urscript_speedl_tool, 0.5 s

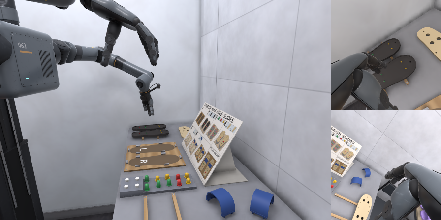R -87 -18 460, 0 100 0, 100 0 1, 96, tips 17 -13 122, 29 106 123, 6 107 125, -18 107 121. L -100 293 1146, 17 95 -25, 13 -27 -95, 96, tips 17 13 122, 29 -106 123, 6 -107 125, -13 -40 67. Base. Camera 479, -1 23 97, 100 3 0

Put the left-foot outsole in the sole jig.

speedl(in_tool([0.000, 0.000, 0.000, 0.00, 0.00, 0.00]), a=5) # right
rq_move(0) # right
set_thumb([0.000, 0.000, 0.000]) # right
set_index([0.000, 0.000, 0.000]) # right
set_middle([0.000, 0.000, 0.000]) # right
set_ring([0.000, 0.000, 0.000]) # right
speedl(in_tool([-0.036, -0.154, -0.054, 0.54, -0.23, 0.05]), a=5) # left
rq_move(0) # left
set_thumb([0.000, 0.000, 0.000]) # left
set_index([0.000, 0.000, 0.000]) # left
set_middle([0.000, 0.000, 0.000]) # left
set_ring([0.000, 0.000, 0.000]) # left
set_base([0.000, 0.000, 0.000])
